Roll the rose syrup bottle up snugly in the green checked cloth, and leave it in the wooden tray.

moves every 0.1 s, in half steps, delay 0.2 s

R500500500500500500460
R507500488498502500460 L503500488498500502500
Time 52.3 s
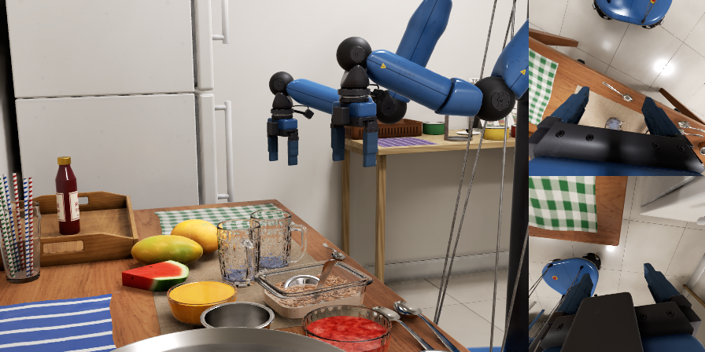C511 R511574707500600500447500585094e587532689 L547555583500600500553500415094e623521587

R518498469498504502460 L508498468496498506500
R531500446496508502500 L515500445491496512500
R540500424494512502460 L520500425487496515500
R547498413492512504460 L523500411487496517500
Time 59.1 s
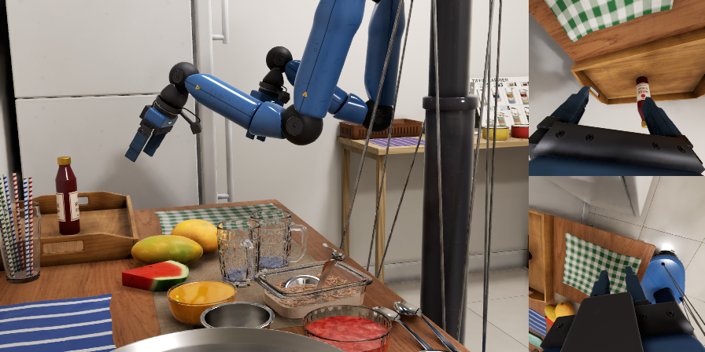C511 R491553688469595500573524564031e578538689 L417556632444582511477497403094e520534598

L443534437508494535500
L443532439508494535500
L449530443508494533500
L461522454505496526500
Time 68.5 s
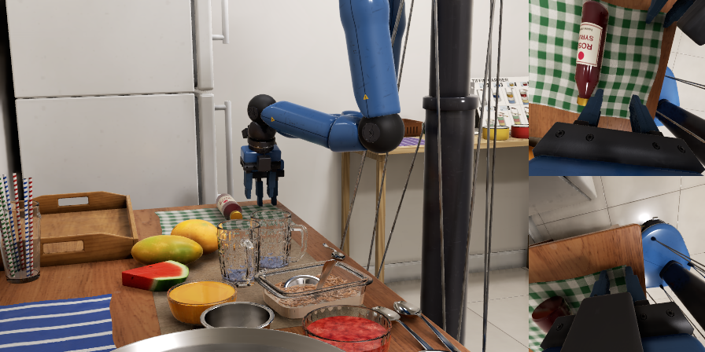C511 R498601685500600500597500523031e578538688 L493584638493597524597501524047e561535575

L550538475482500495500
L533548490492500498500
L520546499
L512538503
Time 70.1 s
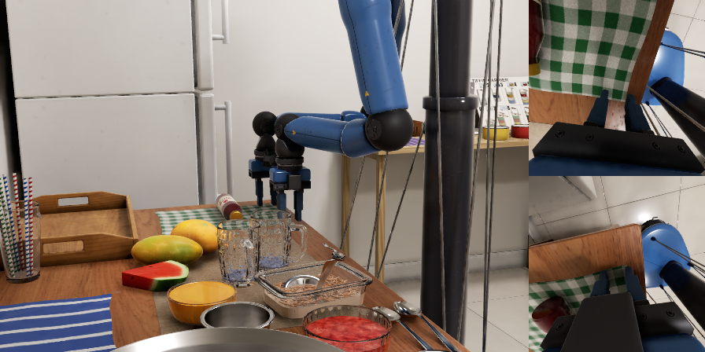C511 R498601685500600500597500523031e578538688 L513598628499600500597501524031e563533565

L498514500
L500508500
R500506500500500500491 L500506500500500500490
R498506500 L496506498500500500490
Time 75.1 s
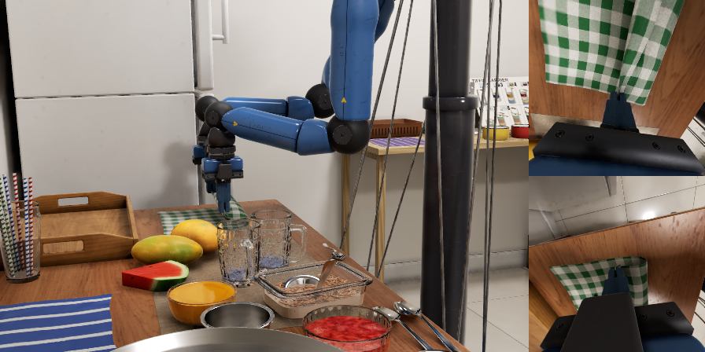C511 R459589675500600499597500523003e539527684 L472590619501600500597499523005e545538588

R500496500 L502496500
R500482500 L500480502
R506466504 L500466508500500500540
R531462518 L498468536500500500540
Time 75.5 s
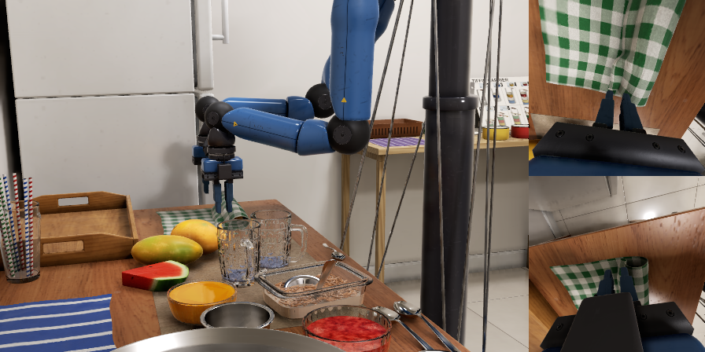C511 R459589675500600499597501523016e539527684 L472589619501600500597499523016e545538588

R554466531 L496478566500500500540
R572478542 L495490586500500500537
R581488549 L495500596
R583492551 L495504594
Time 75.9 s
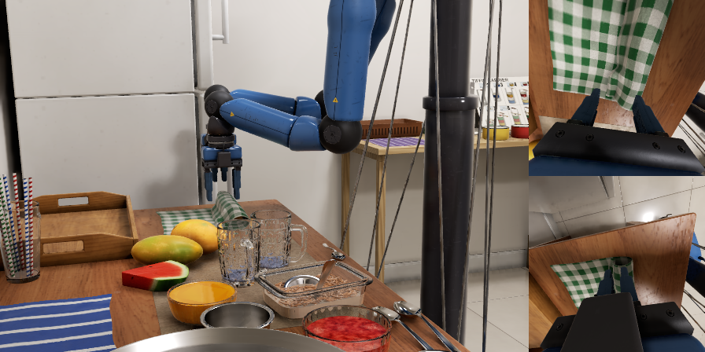C511 R467581680499600499597501523016e545530686 L471583629500600500597500523066e541538590

R583492549 L495504584
R583492549 L496504566
R583492549 L498502544
R580492545 L499502522
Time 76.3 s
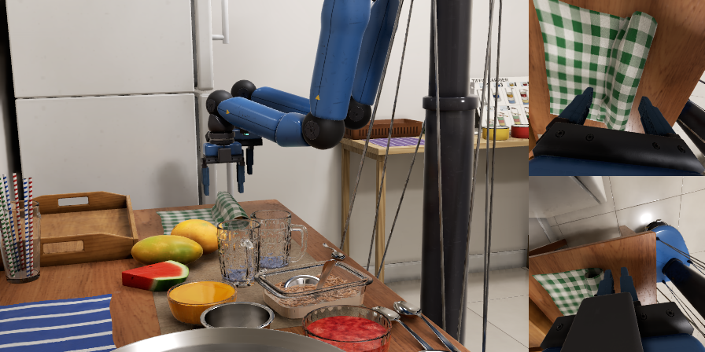C511 R483579689499600499597501523016e562536689 L470584647500600499597500523081e532536598

R572494540
R556496533
R539496524
R519498511
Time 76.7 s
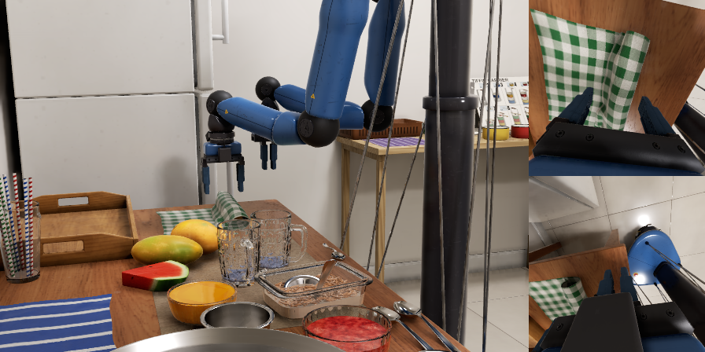C511 R502577700499600499597501523016e578538689 L470584653500600500597500523081e529536601

R506500502
hold
hold
hold
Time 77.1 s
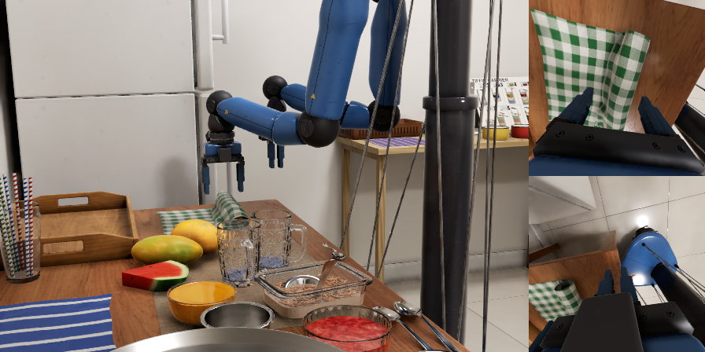C511 R506577702499600499597501523016e582538689 L470585653500600500597500523081e529536601

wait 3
L510498501
L516500503
L510526503
L502550502500500502470
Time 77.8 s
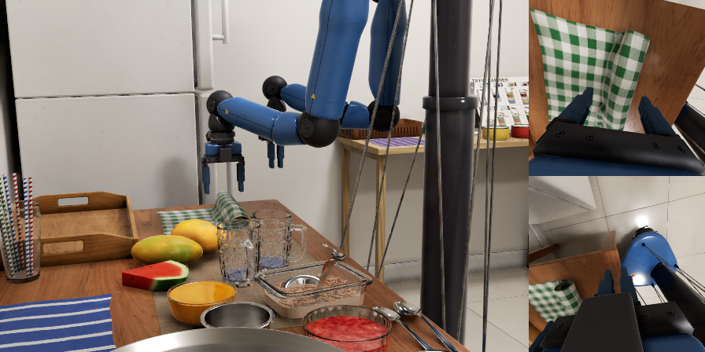C511 R506577702499600499597501523016e582538689 L470584653500600500597500523081e530536601

L502556500
L502546500
L504524500
L506506500500500496500
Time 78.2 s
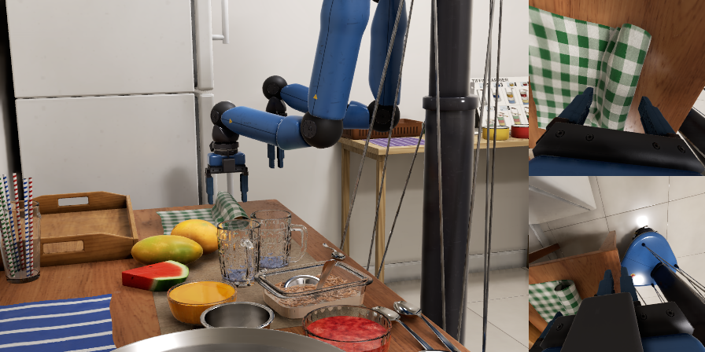C511 R506577702499600499597501523016e582538689 L472593653500600500597500523081e531536600

L502500500505500484500
L496500500508500470500
L494500498508500462500
L494498498508500462500
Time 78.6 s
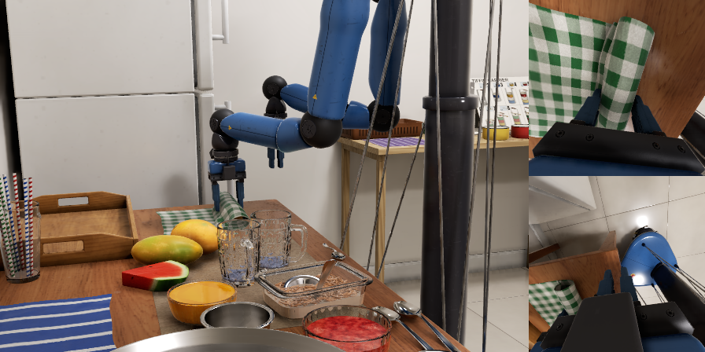C511 R506577702499600499597501523016e582538689 L473597653505600501597495523053e530536601

L494498500510500463500
L496498500510498465514
L498498498505500478500
hold
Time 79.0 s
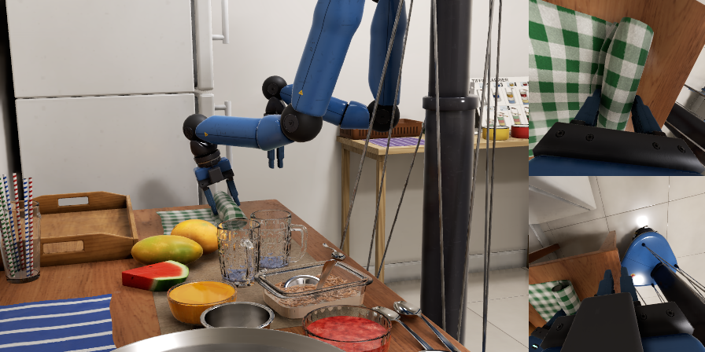C511 R505577702499600499597501523016e582538689 L471596653533594508591466522053e518532605

hold
hold
hold
L498498500500498504500
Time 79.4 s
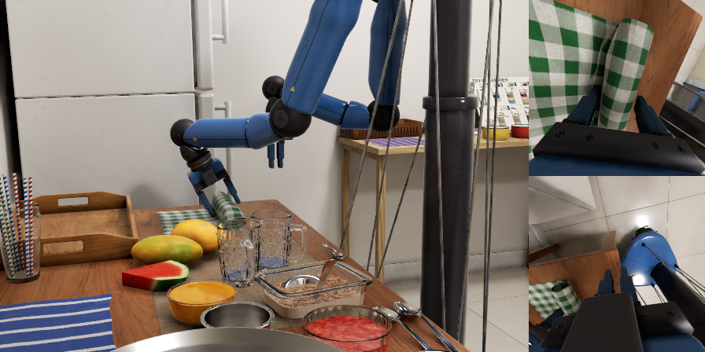C511 R506577702499600499597501523016e582538689 L471596653542590510588457521067e514530606

L490484497495500516500
L482466497492500530500
L488454497492500538500
L502452500490500537461
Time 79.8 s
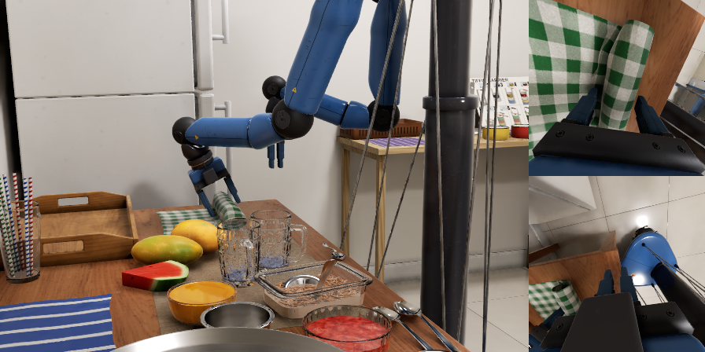C511 R505577702500600499597501523016e582538689 L470595653537592509590462522067e516531606

L518468503490500537500
L530488508492500536500
L541500510495500520500
L547506511498500506500
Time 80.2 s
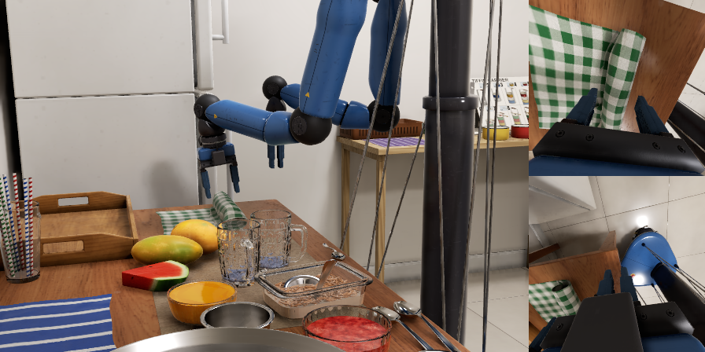C511 R506577702499600499597501523016e582538689 L470586653509600502597490524067e527535602

L530518508
L506524502
L484514495
L468502492
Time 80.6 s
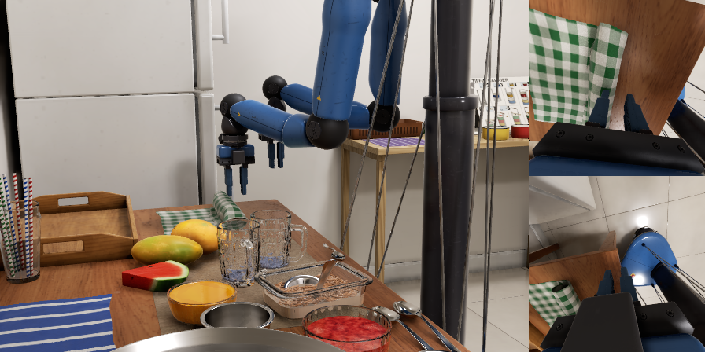C511 R506577702499600499597501523016e582538689 L478587655500600499597501524028e534537598

L461502490
L459502490
L457504490
L457506490
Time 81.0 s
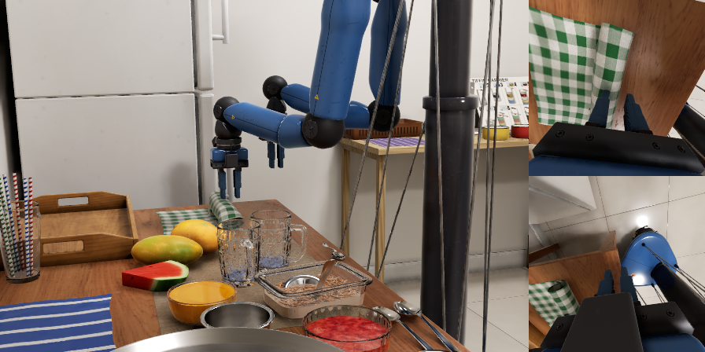C511 R506577702499600499597501523016e582538689 L473589654500600500597500524028e531536600

L459506488
L459504488
L457500490
L455500487
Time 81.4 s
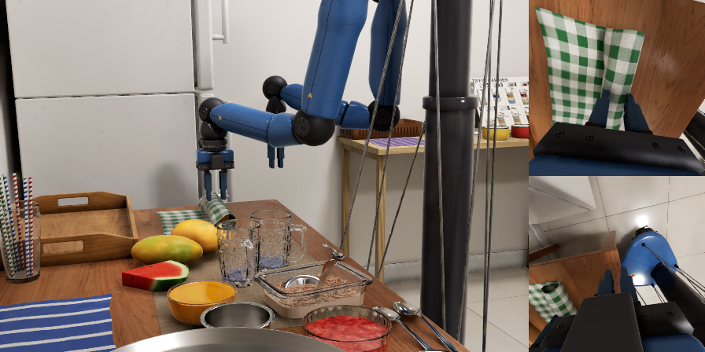C511 R506577702499600499597501523016e582538689 L464589652500600500597500524028e526535602

L455504487
L455506489
L459508490
L461508490
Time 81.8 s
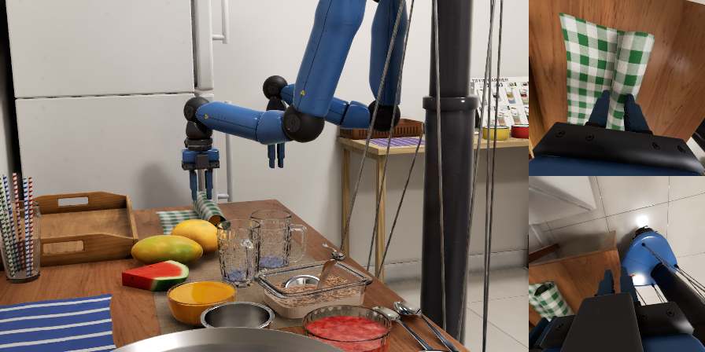C511 R506577702499600499597501523016e582538689 L454588649500600500597500524028e520533605

L465512490
L470508492
L480486495
L494462498
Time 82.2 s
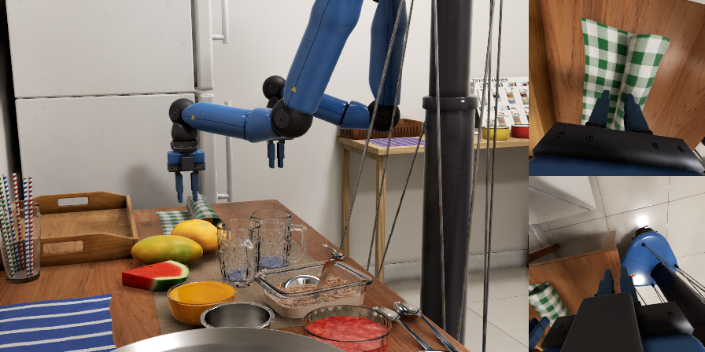C511 R506577702499600499597501523016e582538689 L446589647500600500597500524028e513530606

L520466505
L545488511
L567498516
L575500518
